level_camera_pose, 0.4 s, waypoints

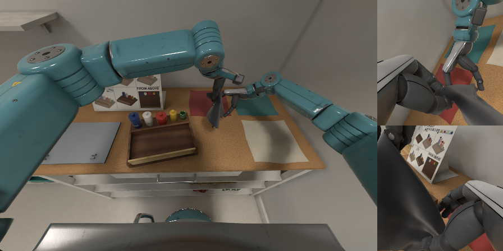R 148 421 419, -49 77 -41, -64 0 77, 50, tips 15 14 125, 21 79 125, 4 79 125. L 102 300 382, 1 100 2, -47 2 -88, 0, tips 14 -38 126, 20 -52 126, 7 -50 127. Base. Head 0 52. Camera 1358, 0 79 62, 100 0 0
R537605355451577459436500577050t500500500i500500500m500500500 L525575346501600502453502412000t500500500i500500500m500500500 B500500500 E500500

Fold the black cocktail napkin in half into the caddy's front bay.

R537605354450577459436500577043t500506500i500495500m500495500 L526575345t504469486i500519491m498512493 E499500
